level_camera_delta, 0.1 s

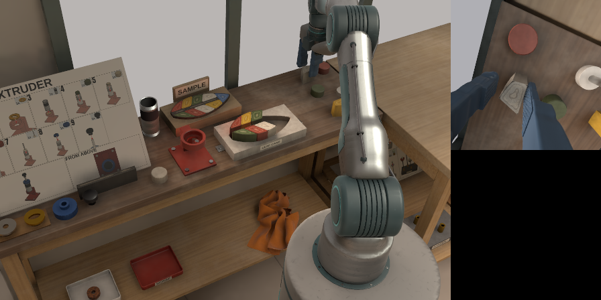R 297 1009 1428, 1 100 -1, 54 -1 -84, 43. Base. Camera 1049, 1 69 72, 100 -2 0

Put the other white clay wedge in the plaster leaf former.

R499501503500500500478 B500500500
